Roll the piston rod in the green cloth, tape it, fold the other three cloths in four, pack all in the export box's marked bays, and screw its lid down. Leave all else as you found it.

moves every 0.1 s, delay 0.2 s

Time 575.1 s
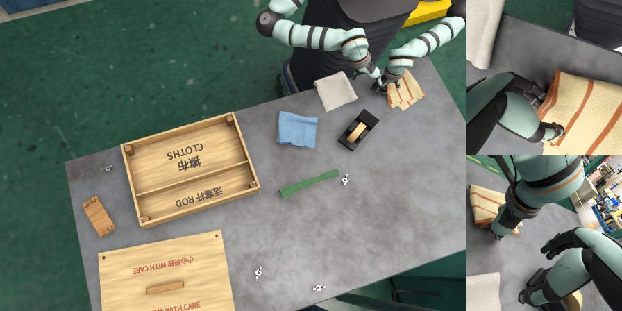C572 R616768409500600500589500455060t513503605i518576605m504576605e532743450 L655798419569572492572431504046t513490605i519432606m503432606e699745464

L499495501500498502500
L499496500500499502500m500499500
L499496500499499502500
L499495501499498502500i501500500
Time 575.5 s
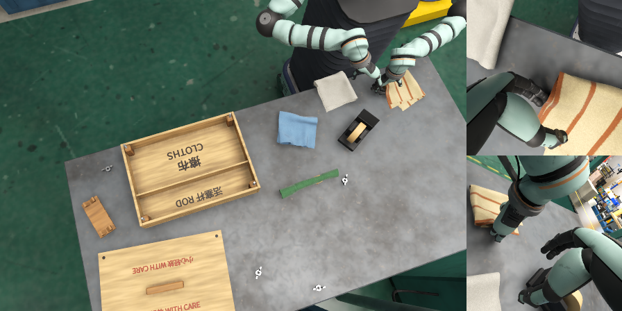C572 R616768409500600500589500455060t513503605i518576605m504576605e532743450 L654797419567574494574433505050t513492604i517429605m503430605e699745464

L500496501500499502500
hold
hold
hold
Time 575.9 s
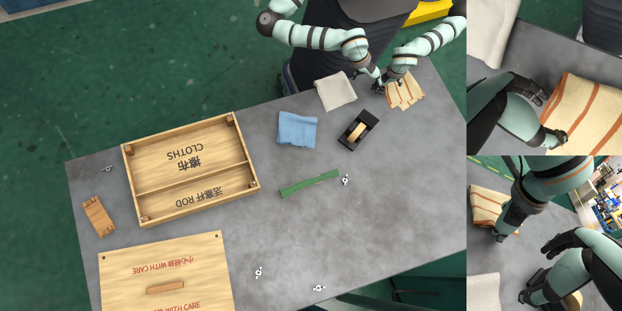C572 R616768409500600500589500455060t513503605i518576605m504576605e532743450 L653796419565576495576435506050t513492604i518429606m503429605e700745464

hold
L500491501499498503500t500505500i500495500m500495500
L500483501498495506500
L501476501498492509500
L502472501498489511500e515499501
L504477502498487510500e514502503
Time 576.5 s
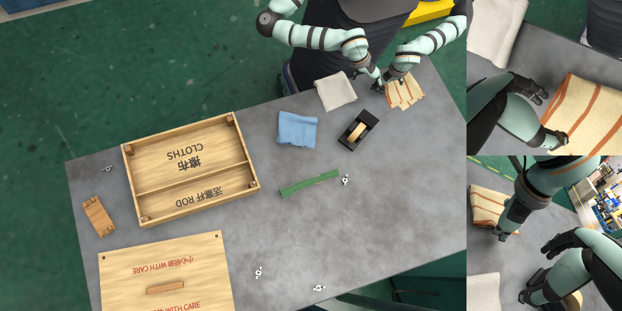C572 R616768409500600500589500455060t513503605i518576605m504576605e532743450 L653790419559581497580442513058t512496604i518425606m503425605e704744464

L506485503498486508500
L507491504498485507500
L507494505498485507500
L508495505498484506500
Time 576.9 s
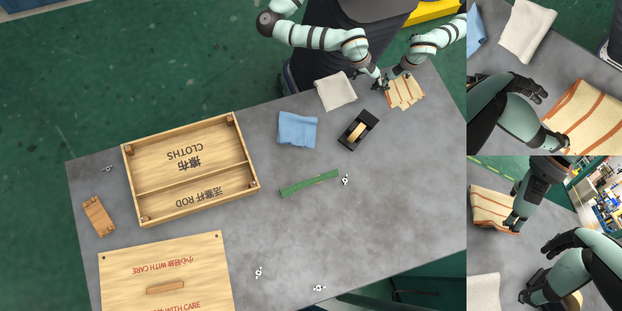C572 R616768409500600500589500455060t513503605i518576605m504576605e532743450 L654783419549587505583452530059t512496604i518424606m503425605e711746466

L509496505499484506500
L508497505499485506500
L508497505498485506500
L509497505498484506500
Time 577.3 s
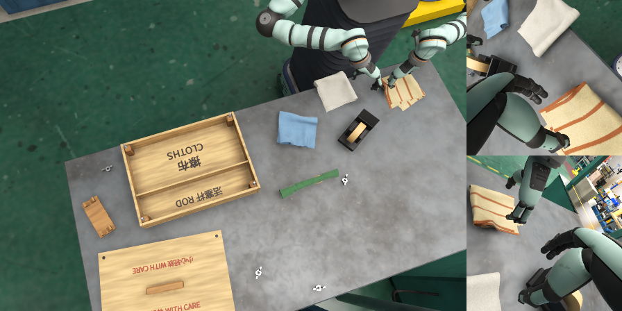C572 R616768409500600500589500455060t513503605i518576605m504576605e531743450 L657782421538592513577461550059t512496604i518424606m503425605e717748470

L509497505499484506500
L509497505499484506500
L508497506498484505500e507509512
L508498506498484505500e506510513
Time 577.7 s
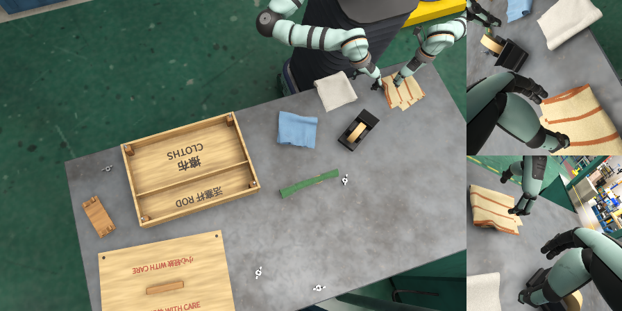C572 R616768409500600500589500455060t513503605i518576605m504576605e531743450 L660781423525595518566469569059t512496604i518424606m503425605e722751475

L507499506498484504500
L507500507498484503500
L507501507497484503500
L506502507497484502500
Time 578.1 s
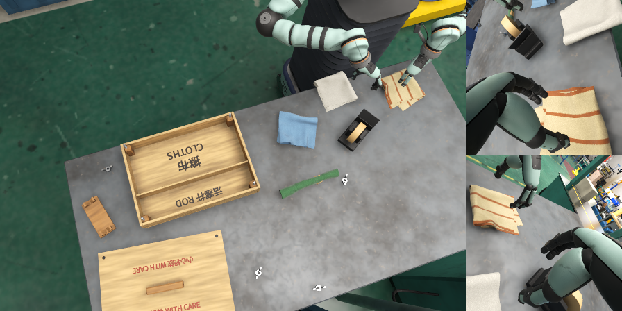C572 R616768409500600500589500455060t513503605i518576605m504576605e531743450 L663781426514597520548476584059t512496604i518424606m503425605e725755480

L505503508497484501500
L505503509497483501500
L505503508497483500500
L505503508497484500500
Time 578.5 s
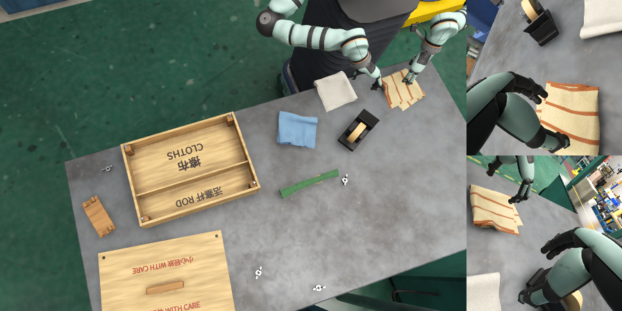C572 R616768409500600500589500455060t513503605i518576605m504576605e531743450 L665783428506598518527481595059t512496604i518424606m503425605e725759486

L505504508497484500500
L505504509497483501500
L505503508497484501500
L504502506498488500500
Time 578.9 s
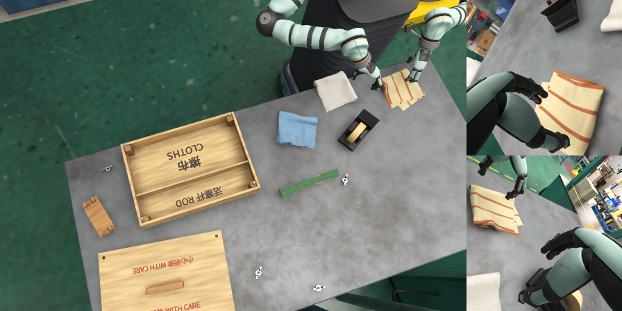C572 R616768409500600500589500455060t513503605i518576605m504576605e531743450 L667785431501599514501486599059t512496604i518424606m503425605e724763491

L503501504499493500500
L501500503499497500500
hold
hold
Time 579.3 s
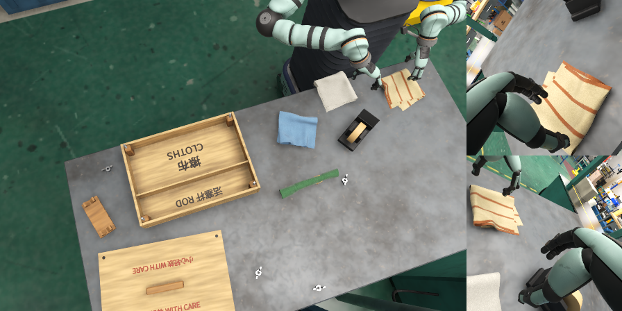C572 R616768409500600500589500455060t513503605i518576605m504576605e532743450 L668786433498599511486488598059t512496604i518424606m503425605e722766494

R507500502499500498500t500502500i500498500m500497500 L503498500498502500500t500496500i500502500m500503500
R514503503498500496500t500508500i500492500m500492500 L505498499495505500500t500490500i500508500m500508500
R521506504497500494500t500511500i500488500m500488500 L508498498492508500500t500487500i500511500m500512500
R526508504496500493500t500511500i500488500m500488500 L510498497490510501500t500488500i500511500m500512500
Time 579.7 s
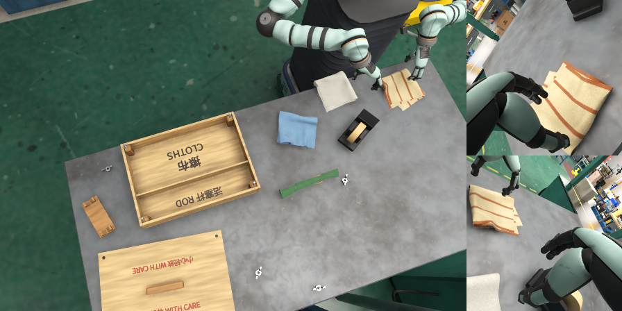C572 R619769409504600499589496455055t513505605i518574605m504573605e533745450 L669786433499600508489492599054t513493604i518426606m503427605e724765494

R528509504495501492500t500511500i500488500m500488500e521528510 L511498497488510501500t500489500i500512500m500512500
R528509504495501492500t500510500i500488500m500488500e522528513 L512498497488510501500t500490500i500513500m500512500
R528509505495501492500t500510500i500492500m500495500e521525512 L511498497489510501500t500491500i500511500m500507500
R528509504495501491500t500506500i500494500m500495500e521523513 L510499496489510501500t500498500m500505500
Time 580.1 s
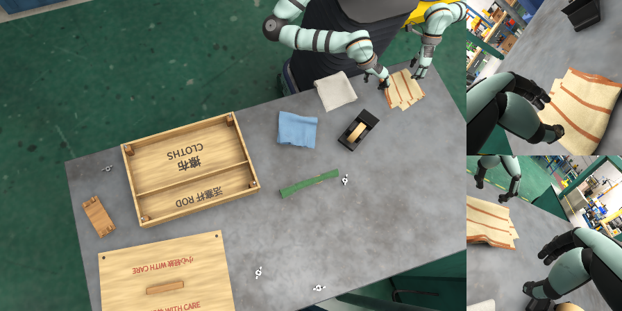C572 R629773410513599493588485455031t513517605i518561606m504560605e541756454 L673786431499600493502507600029t513481604i518439606m503440605e736760498

R528511502495500491500t500504500m500497500e521522514 L509500495488510501500t500497500m500503500
R527511500495500492500t500500499m500499500e522519513 L507500494489510502500t500499500i499503499m500501500
R526513498496501492500t500507498i500494498m500497499 L505503493490510503500t501490498i499507498m500503499
R524514496496501492500t500502500i500499500m500499500 L503505491489510503500t500499500i500501500m500501500
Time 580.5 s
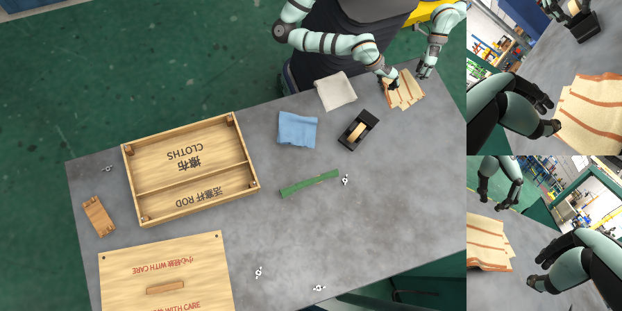C572 R642778411526596486585471456017t513524605i518553606m504554605e551766459 L677786428496597477517524596016t513476604i518448606m503447605e745755504

R523514494495501492500t500505499i500496499m500498499 L501506490490509504500t501493498i500503499m500503499
R523515493495501492500t501510497i500494498m500496499 L500506490490509504500t500503501i500496501m500500501
R523516492495501492500t500499500i500502500m499500500 L499506490490509504500
R523516492496501492500 L499506490491509504500
